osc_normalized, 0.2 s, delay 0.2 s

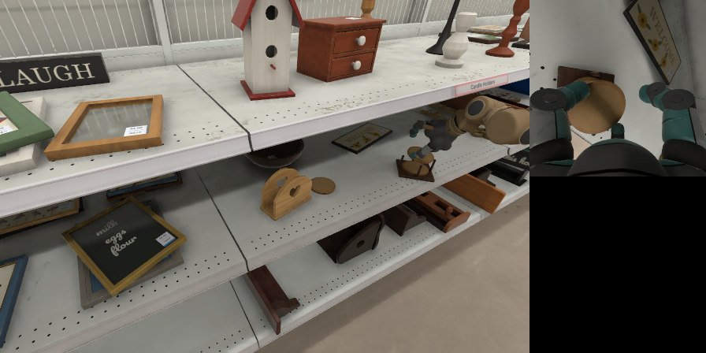R 697 -226 714, 63 1 -78, 40 -86 31, 77, tips 0 -51 119, 36 21 118, -46 27 120. Camera 223 639 1169, 72 -37 -58, -46 -89 0

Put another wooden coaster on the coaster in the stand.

[0.015, 0.003, -0.096, -0.016, 0.135, 0.000, 0.08, 0.000, 0.013, -0.006, -0.016, -0.004, -0.006, 0.019, -0.013, -0.006]
